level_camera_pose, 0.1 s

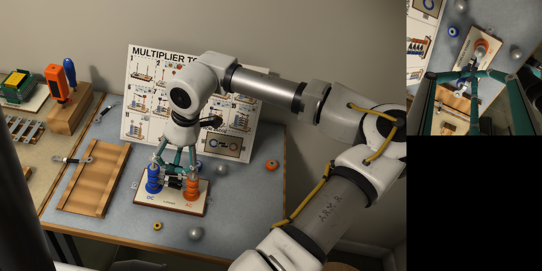R -10 730 548, -8 99 8, -22 6 -97, 5, tips 0 -14 199, 6 3 198, -4 3 198. Base. Camera 870, 6 74 67, 100 -9 0
R498683387492599508478506403005t500500500i500500500m500500500 B500500500

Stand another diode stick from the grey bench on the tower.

R498683387492599508478506403006t499521492i496487496m507485494
